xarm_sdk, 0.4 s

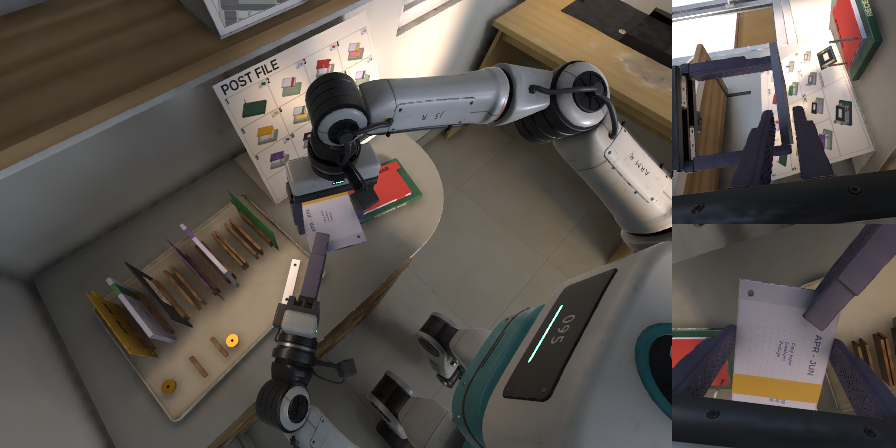R 506 45 999, 0 0 -100, 47 88 0, 103. L 484 90 990, 53 -85 0, 0 0 -100, 21. Camera 329 249 1507, 28 -36 -89, -72 -69 5
right.set_servo_cartesian([505.9, 45.4, 999.1, -180.0, -0.1, 151.7])
right.set_gripper_position(687)
left.set_servo_cartesian([483.8, 89.8, 990.2, -90.2, 0.0, -147.7])
left.set_gripper_position(139)

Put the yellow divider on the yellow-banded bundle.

right.set_servo_cartesian([505.7, 43.9, 999.1, -180.0, -0.1, 151.2])
right.set_gripper_position(644)
left.set_servo_cartesian([475.0, 102.8, 990.2, -90.0, 0.0, -147.7])
left.set_gripper_position(138)
